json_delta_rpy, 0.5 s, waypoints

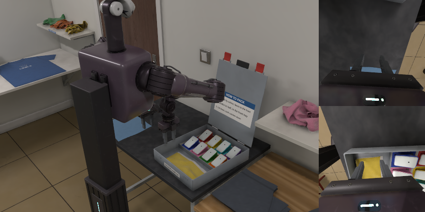R 331 -7 107, 0 0 -100, 99 -16 0, 46. L 365 190 108, 0 0 -100, -99 16 0, 45. Base. Camera -778 -1049 1137, 62 62 -48, 68 -73 -6

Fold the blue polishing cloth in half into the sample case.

{"right": {"position": {"x": 28.0, "y": 57.4, "z": 0.8}, "rotation": {"roll": -0.1, "pitch": -0.4, "yaw": 0.5}, "grip": 0.45}, "left": {"position": {"x": 25.7, "y": 56.9, "z": -0.3}, "rotation": {"roll": 0.4, "pitch": 0.1, "yaw": 0.3}, "grip": 0.43}}
